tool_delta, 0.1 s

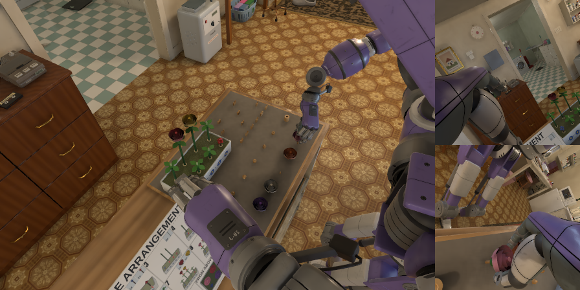R 256 846 695, -37 93 -5, 13 0 -99, 26, tips 15 17 124, 15 72 126, 7 44 72, -10 40 64. L -35 407 192, -23 88 42, 60 47 -65, 96, tips 15 12 123, 21 -106 124, 4 -106 125, -13 -107 122. Base. Camera 909, -5 78 62, 100 7 0

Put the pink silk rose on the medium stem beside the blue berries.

R469505474502500505497t500502500i500498500m500500500r500500500 L500500500
